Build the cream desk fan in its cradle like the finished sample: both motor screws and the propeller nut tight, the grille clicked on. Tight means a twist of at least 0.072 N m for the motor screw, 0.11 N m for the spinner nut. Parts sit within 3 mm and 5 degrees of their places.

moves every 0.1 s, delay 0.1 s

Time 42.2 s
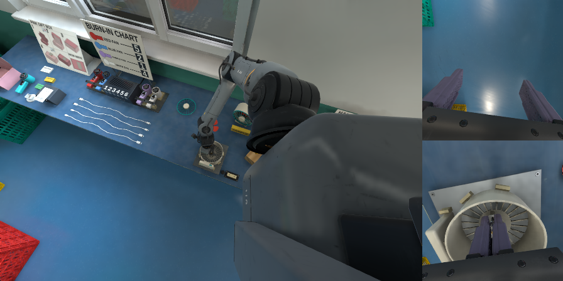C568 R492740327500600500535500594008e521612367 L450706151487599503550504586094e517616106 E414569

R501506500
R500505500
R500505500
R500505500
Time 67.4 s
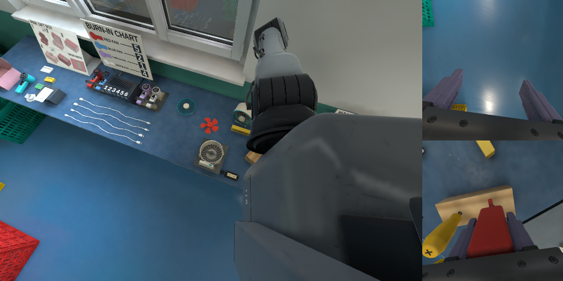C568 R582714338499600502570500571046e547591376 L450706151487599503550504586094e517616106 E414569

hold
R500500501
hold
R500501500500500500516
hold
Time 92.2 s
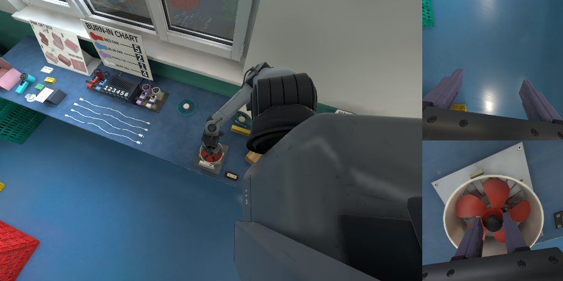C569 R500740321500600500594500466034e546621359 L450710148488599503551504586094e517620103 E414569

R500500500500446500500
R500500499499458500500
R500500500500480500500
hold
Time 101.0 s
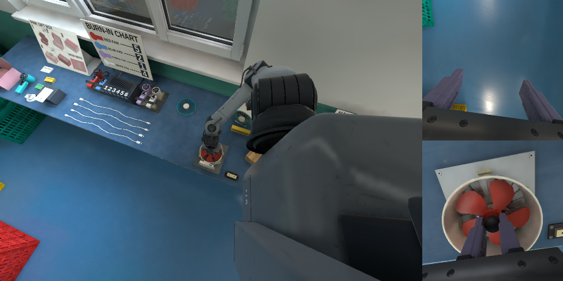C568 R499737324501600500585499447024e547618361 L450706151488599503550504586094e517616106 E414569

R499500500501555500500
R499500500500554500500
R499500500500554500500
R499500500501555500500
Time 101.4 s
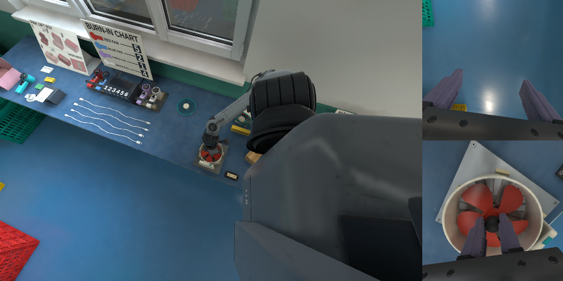C568 R499737324501600499518499402024e555623354 L450706151488599503550504586094e517616106 E414569

R499500500501555500500
R499500500501555500500
R499500501501555500500
R499500501501554500500
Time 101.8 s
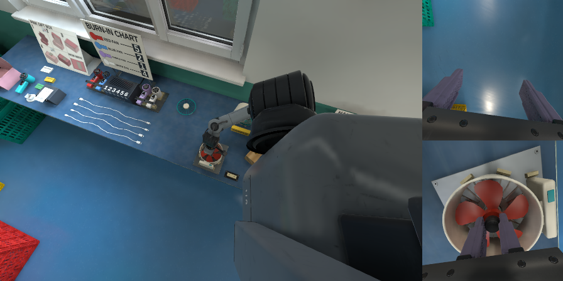C568 R499737324501600499438500421024e566630341 L450706151488599503550504586094e517616106 E414569

R499500501501554500500
R499500501501555500500e514514456
R500500501501555500500
R500500502501554500500
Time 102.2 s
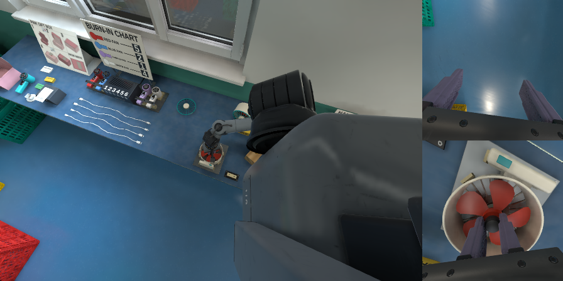C568 R498737324500600500400500494024e572636321 L450706151487599503550504586094e517616106 E414569

R500500502501554499500e502511451
R500500502500554499500
R500500502500554500500
R501500501501554500500e493505457
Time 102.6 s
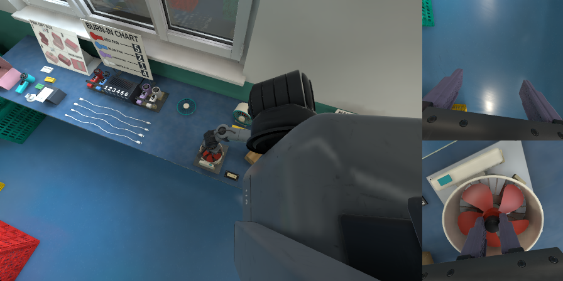C569 R499740321500600500429500570024e573644295 L450709148487599503551504586094e517620103 E414569

R501500502500554499500e487504454
R501500501500551499500
R501500501500531500500
R501500501500510500500
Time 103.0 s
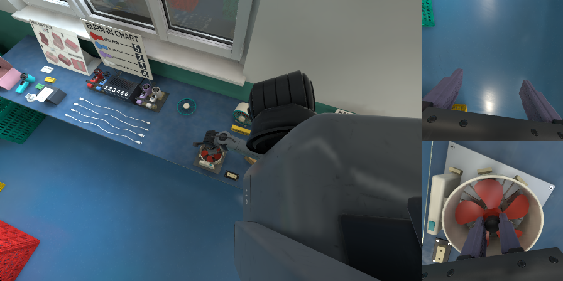C569 R499740321500600500490500599024e568645279 L450709148487599503551504586094e517620103 E414569

hold
hold
R501500501500500500500
hold
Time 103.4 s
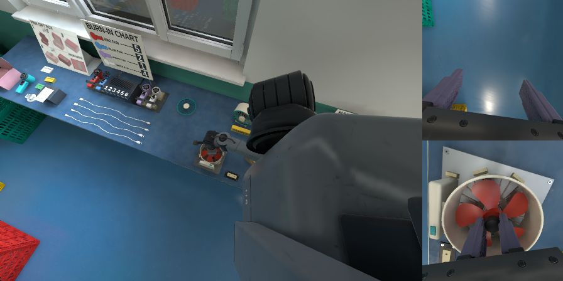C569 R499740321500600500492500600024e567645278 L450709148487599503551504586094e517620103 E414569

hold
hold
R501500501500499500514
R501500501500499500510
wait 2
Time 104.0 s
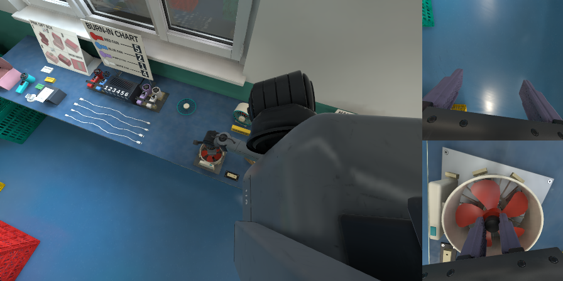C569 R500740321501600500493500600037e568645278 L450710148488599503551504586094e517620103 E414569

R498500499500497500500
R498500499500479500500
R499500500500456500500e513498531
R500499501500445500500
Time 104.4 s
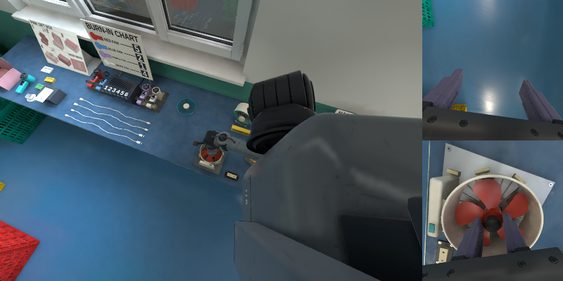C569 R499740321501600500470500596034e570644285 L450709148487599503551504586094e517619103 E414569

R501499501499443500500e511496543
R500500499499444500500
R500501500499444500500
R500500500499444500500e499491551
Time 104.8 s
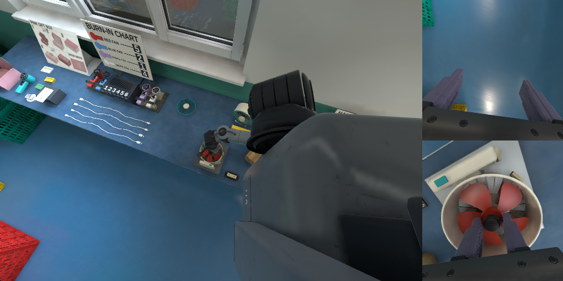C569 R499740321501600501408500540034e574642305 L450710148488599503551503586094e517620103 E414569

R500500500499443500500
R500500500499444500500
R500500499499444500500
R500500499499444500500e483485549
